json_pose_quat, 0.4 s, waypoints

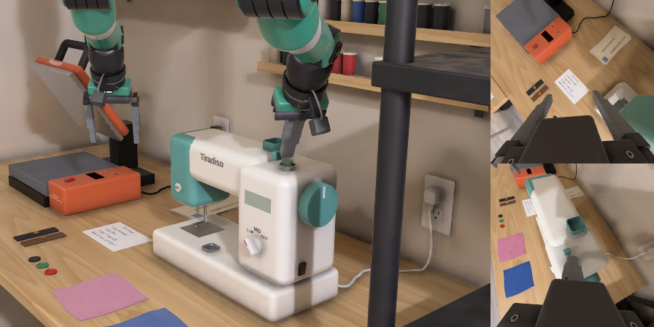R 215 -38 295, 37 46 -81, 78 -63 0, 0. L 214 414 245, 29 28 -91, 66 -75 -2, 80. Base. Camera -707 -711 598, 74 61 -28, 64 -77 0
{"right": {"position": [0.215, -0.038, 0.295], "rotation": [0.132, -0.858, -0.410, -0.280], "gripper": 0.000}, "left": {"position": [0.214, 0.414, 0.245], "rotation": [0.084, -0.916, -0.344, -0.190], "gripper": 0.080}, "base": [0.000, 0.000, 0.000]}

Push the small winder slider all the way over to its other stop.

{"right": {"position": [0.216, -0.035, 0.295]}}
